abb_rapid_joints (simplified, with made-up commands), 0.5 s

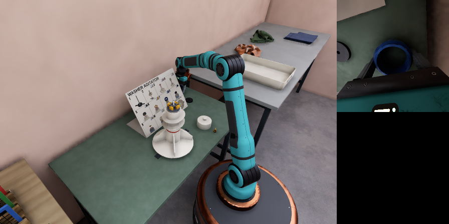R joints 31 24 92 8 67 63, 751 -386 19, 2 14 -99, 99 -13 0, 91. Base. Camera 28 799 921, 44 -63 -64, -82 -57 0
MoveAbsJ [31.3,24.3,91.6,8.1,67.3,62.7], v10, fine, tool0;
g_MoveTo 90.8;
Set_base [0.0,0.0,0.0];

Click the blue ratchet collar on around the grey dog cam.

MoveAbsJ [31.7,21.3,91.8,7.9,70.3,62.6], v80, fine, tool0;
g_MoveTo 80.7;
